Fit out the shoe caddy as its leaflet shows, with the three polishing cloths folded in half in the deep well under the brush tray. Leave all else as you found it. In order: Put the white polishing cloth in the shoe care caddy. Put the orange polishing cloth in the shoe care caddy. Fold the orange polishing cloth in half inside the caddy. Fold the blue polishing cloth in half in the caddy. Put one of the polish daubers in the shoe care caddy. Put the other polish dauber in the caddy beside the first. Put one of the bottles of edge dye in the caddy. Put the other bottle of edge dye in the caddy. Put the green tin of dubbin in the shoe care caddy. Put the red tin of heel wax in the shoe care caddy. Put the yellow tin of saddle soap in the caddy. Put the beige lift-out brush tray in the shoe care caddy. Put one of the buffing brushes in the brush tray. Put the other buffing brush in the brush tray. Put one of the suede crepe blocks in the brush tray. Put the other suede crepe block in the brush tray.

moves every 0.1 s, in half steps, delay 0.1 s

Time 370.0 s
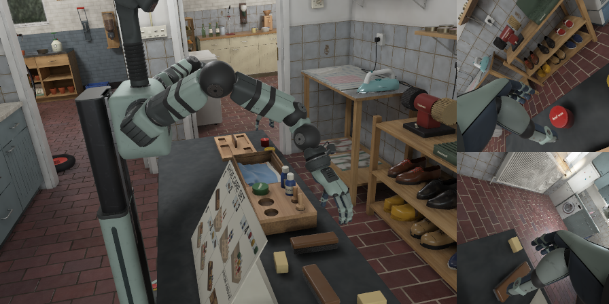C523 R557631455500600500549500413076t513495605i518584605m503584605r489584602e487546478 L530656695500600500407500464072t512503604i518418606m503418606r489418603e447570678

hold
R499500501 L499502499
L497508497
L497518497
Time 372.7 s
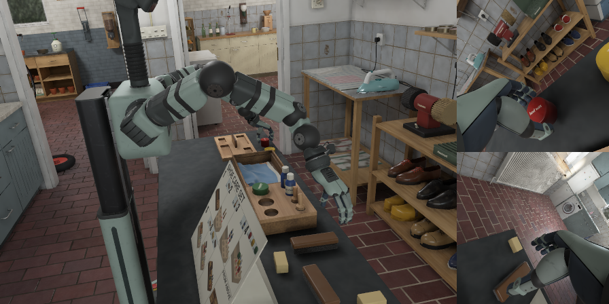C523 R557631455501600500549500413076t513495605i518584605m503584605r489584602e487546478 L530673695500600500407500464054t513493604i518427606m503426606r489426603e454578676

Lt500496500i500504500m500505500r500505500
Lt500496500i500504500m500505500r500505500
Lt500496500i500505500m500505500r500505500
Lt500496500i500505500m500506500r500505500
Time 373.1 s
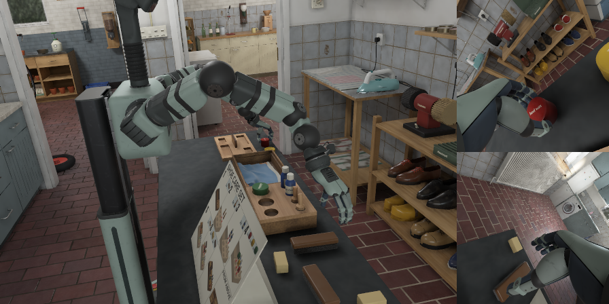C523 R557631455501600500549500413076t513495605i518584605m503584605r489584602e487546478 L530673695500600500407500464044t513488604i518431606m503433606r489431603e454578676

Lt500501500i500505500m500503500r500505500
Li500503500m500500499r500506500
Lt500492499i500504499m500502499r500505500
Lt501483498i500506499m500504499
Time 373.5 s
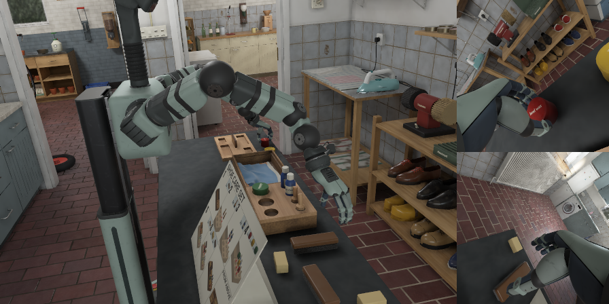C523 R557631455501600500549500413076t513495605i518584605m503584605r489584602e487546478 L530673695500600500407500464040t513488605i518435606m503436606r489436603e454578676

hold
Li499508499m501506499r500501500
Lr500502500
Lm501507498
hold
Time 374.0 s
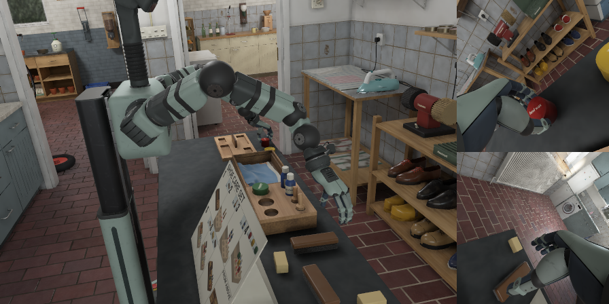C523 R557631455501600500549500413076t513495605i518584605m503584605r489584602e487546478 L530673695500600500407500464037t513486605i518435605m503435605r489442603e454578676

hold
L497492497
L497486497
L497476500
L497466500
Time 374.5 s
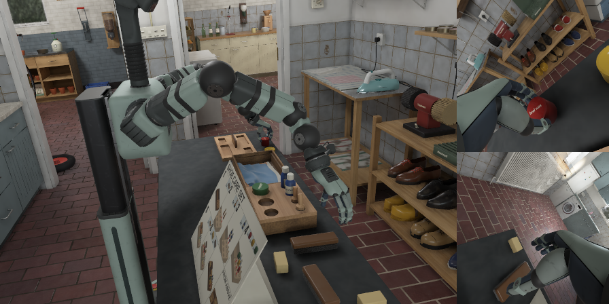C523 R557631455500600500549500413076t513495605i518584605m503584605r489584602e487546478 L530671695500600500407500464037t513486605i518436605m503436605r489442603e453578676

L499456499
L497450497
L496450493500502500500
L495452486500504500500t501484497i500510499e481482507
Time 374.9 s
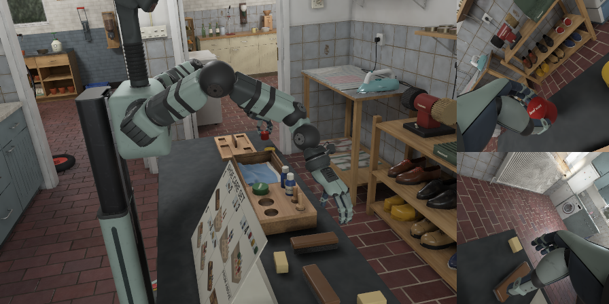C523 R557631455501600500549500413076t513495605i518584605m503584605r489584602e487546478 L530662694500600500407500464037t513486605i518436605m503436605r489442603e450573677

L492458472500508500500t501482496i500511498m500507499
L488464453500512500500t501480495i500512498m500508498
L485470435500516500500
L482474423500518500500
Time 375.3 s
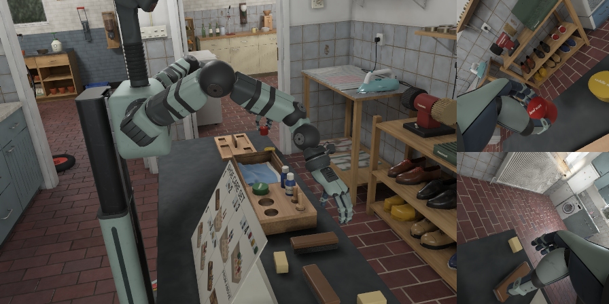C523 R557631455501600500549500413076t513495605i518584605m503584605r489584602e487546478 L529654687500600500404500471037t513485605i518436606m503436605r489442603e445569679

L481476416500520500500
L480476415500522500500t500487498i499508499m501506499
L480476415500522500500
L480478415500520500500
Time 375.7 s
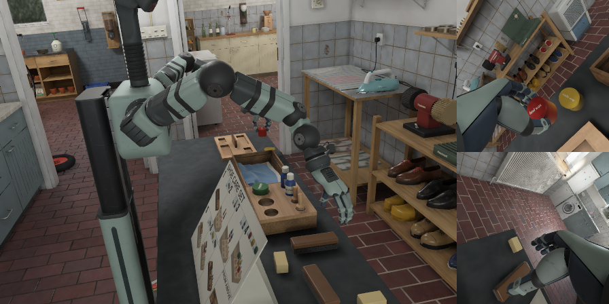C523 R557631455500600500549500413076t513495605i518584605m503584605r489584602e487546478 L526650671500600500401500484037t513485604i518436606m503436605r489442603e441565680

L480478415500520500500e506490494
L481478413500522500500e510490493
L482482415500524500500
L482484415500524500500
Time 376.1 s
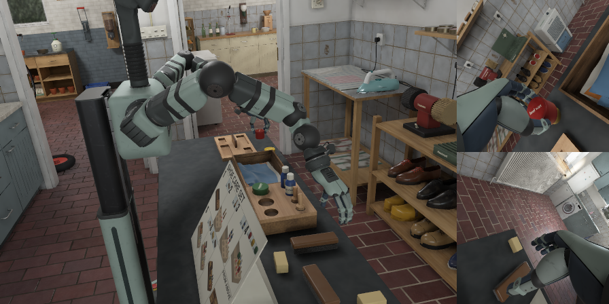C523 R557631455500600500549500413076t513495605i518584605m503584605r489584602e487546478 L521645650500600500400500502037t513486605i518436606m503436606r489442603e442563679

L482488412499526501500
L484492410499530501500t501485497
L485496412500532500500
L484498413500532500500
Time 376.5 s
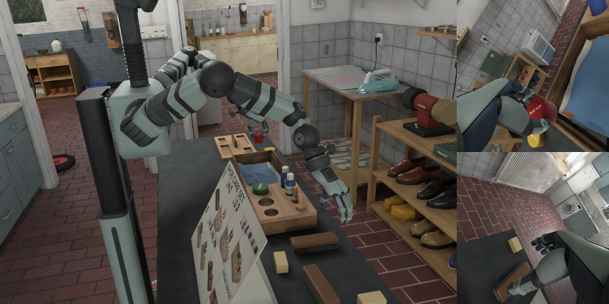C523 R557631455501600500549500413076t513495605i518584605m503584605r489584602e487546478 L518643630500600500403500523037t513486605i518436606m503436606r489442603e447558676

L485496412500532500500
L485496412500532500500e543494470
L485498412500532500500
L484498413499532499500
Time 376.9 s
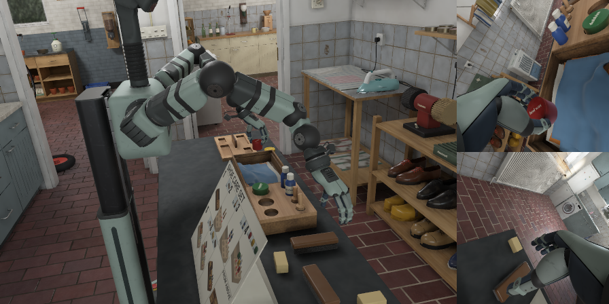C523 R557631455501600500549500413076t513495605i518584605m503584605r489584602e487546478 L516642611500600501411499546037t513486604i518436606m503436606r489442603e456555669

L484496410497532500500
L484496413499532501500
L485496412500532500500
L485498412500532500500
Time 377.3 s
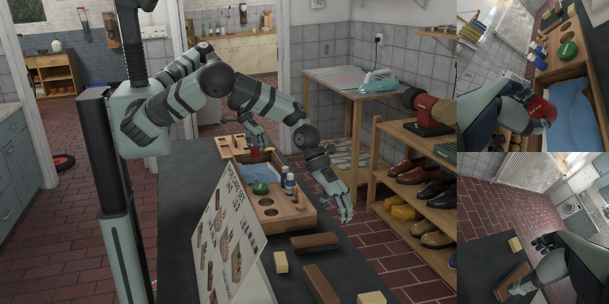C523 R557631455500600500549500413076t513495605i518584605m503584605r489584602e487546478 L514642594500600500423500564037t513486604i518436606m503436606r489442603e466553660

R497498500 L487498413499530499500
L488498415499530499500e540506446
L492498419500528500500t502486497m500507498e537510443
L496500421500526500500
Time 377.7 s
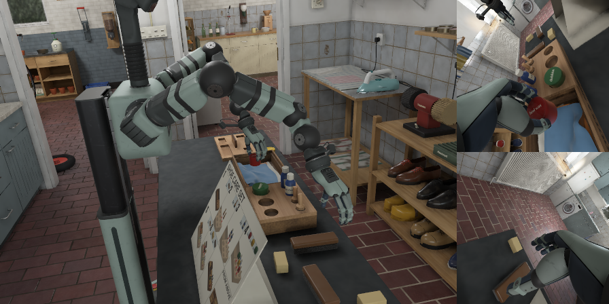C523 R557631455501600500549500413076t513495605i518584605m503584605r489584602e487546478 L511642572500600500443500582037t513486604i518436606m503436606r489442603e475553648

L502502421500524500500
L505504424500522500500
L506504425497522500500
L506504425497522500500
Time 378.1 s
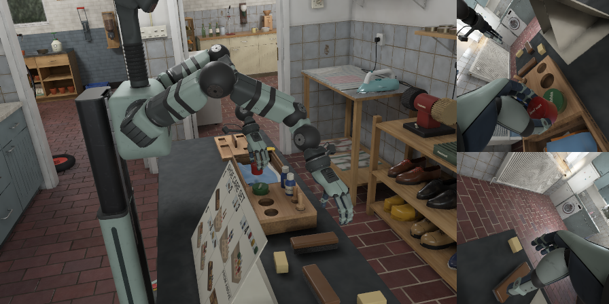C523 R557631455500600500549500413076t513495605i518584605m503584605r489584602e487546478 L513643555500600501459499591037t514486604i518436606m503436605r489442603e482554633

L507504429500518500500
L507504429500516500500
L507504432499514499500
L507506435499510499500e511528442
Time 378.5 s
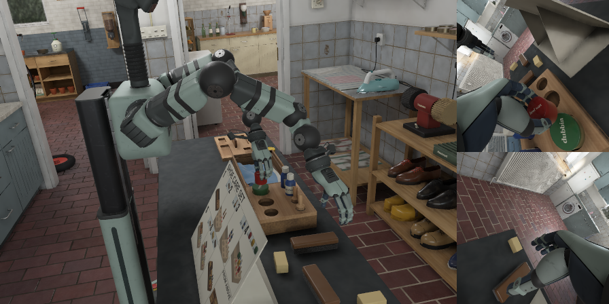C523 R557631455500600500549500413076t513495605i518584605m503584605r489584602e487546478 L515644538499600500472500596037t514486604i518436606m503436605r489442603e487557619

L507506441499508499500
L507506441500506500500t499486497
L509506442500504500500
L506508442499504499500
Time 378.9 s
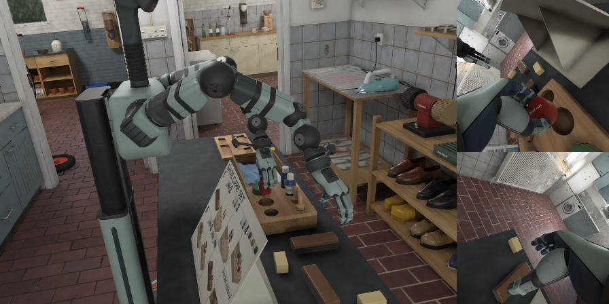C523 R557631455501600500549500413076t513495605i518584605m503584605r489584602e487546478 L518646524499600500478499597037t513486604i518436606m503436605r489442603e488562606

L506508448499504499500
L505510456
L504514469500502500500
L502518479
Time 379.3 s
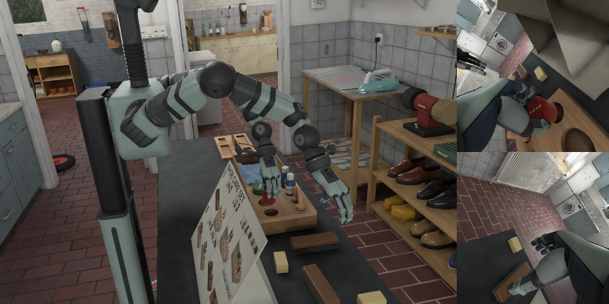C523 R557631455500600500549500413076t513495605i518584605m503584605r489584602e487546478 L519648514500600500480500598037t513486604i518436606m503436605r489442603e487567595

L499518490
L499516499
L497512503
L497506503
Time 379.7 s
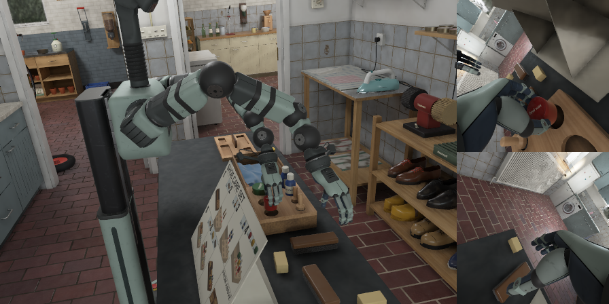C523 R557631455500600500549500413076t513495605i518584605m503584605r489584602e487546478 L520653511500600500480500598037t513486604i518436606m503436605r489442603e487571591

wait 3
L497498503
hold
L497500506
L496500507
